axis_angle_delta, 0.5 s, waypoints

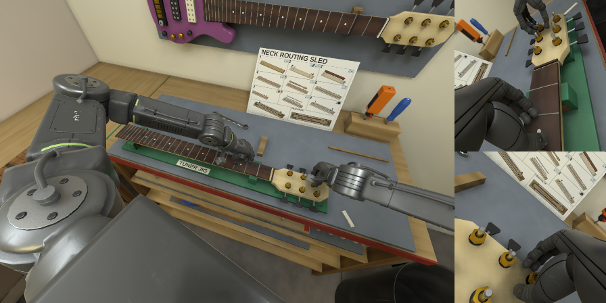R 525 -39 74, -1 7 -100, 97 24 0, 25, tips 13 22 105, 18 57 105, 4 63 107, -10 58 102, -23 58 92. L 448 197 82, 0 0 -100, -73 68 0, 21, tips 13 -22 105, 18 -56 105, 4 -55 105, -11 -56 102, -23 -58 92. Base. Head 33 52. Camera 115 43 616, 51 34 -79, 55 -84 0

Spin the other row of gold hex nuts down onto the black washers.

right position: 0.6 -3.8 -0.1; rotation: -0.29 0.81 -0.51 0.6; gripper: 1.6; thumb: 0.0 0.0 0.0; index: 0.0 -0.1 0.0; middle: 0.0 -1.4 -0.4; ring: -0.1 -0.2 0.0; little: 0.0 0.0 0.0
left position: -0.1 0.1 -0.8; rotation: 0.83 -0.31 0.46 0.2; gripper: 2.1; thumb: -0.2 0.1 0.1; index: 0.0 0.3 0.0; middle: 0.0 0.0 0.0; ring: 0.0 0.0 0.0; little: 0.0 0.0 0.0
base: 0.0 0.0 0.0
